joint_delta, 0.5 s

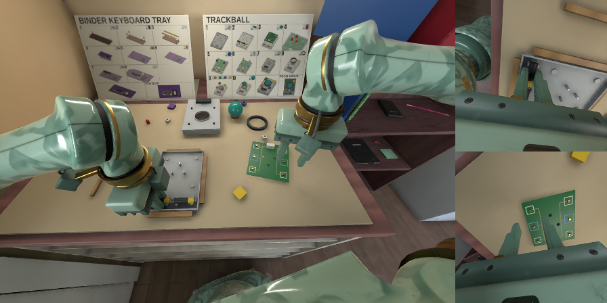R joints 114 60 -84 139 143 -118 -31, 373 -223 71, 0 0 -100, 50 87 0, 39. L joints 94 29 -73 131 138 -133 45, 376 92 29, -1 0 -100, 97 -25 -1, 12. Torso joints 188. Base. Head -16 51. Camera 210 -21 363, 60 -17 -78, -27 -96 0

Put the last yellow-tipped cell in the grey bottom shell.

R499500500500499500499500 L503500500498503501498488 B500500500
